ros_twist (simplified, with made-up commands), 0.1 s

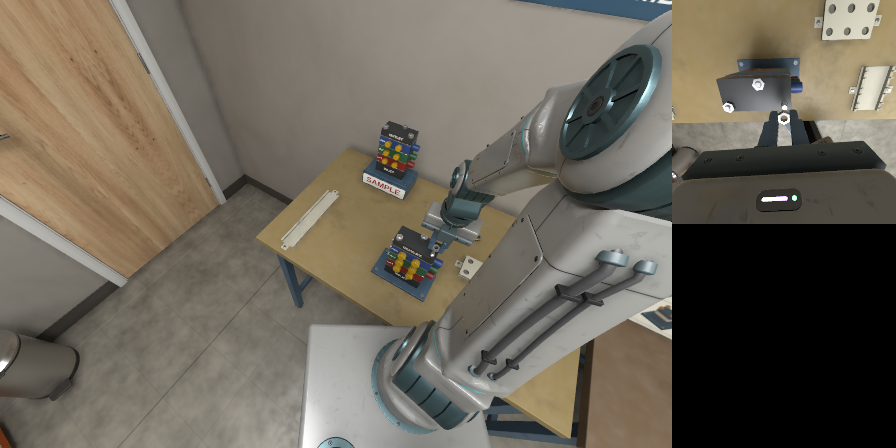R 352 -90 249, 0 0 -100, -48 -88 -1, 16. Base. Camera -3 153 809, 59 2 -80, 3 -100 0

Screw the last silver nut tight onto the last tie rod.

twist: {linear: {x: 0.005, y: -0.004, z: -0.040}, angular: {x: -0.04, y: 0.00, z: 0.00}}
gripper: {position: 0.000}
cmd_vel: {linear: {x: 0.000, y: 0.000}, angular: {z: 0.00}}
